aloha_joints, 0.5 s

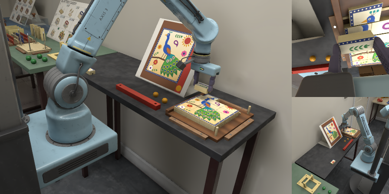R joints 8 28 -21 106 -3 57 -51, 498 -194 81, 0 0 -100, 0 -100 0, 55. Torso joints 425. Base. Camera -249 -681 443, 63 64 -45, 73 -68 4
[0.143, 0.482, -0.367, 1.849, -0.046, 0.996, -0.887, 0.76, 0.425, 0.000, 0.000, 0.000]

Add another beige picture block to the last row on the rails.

[0.304, 0.646, -0.370, 1.600, -0.032, 1.106, -1.066, 0.63, 0.425, 0.000, 0.000, 0.000]
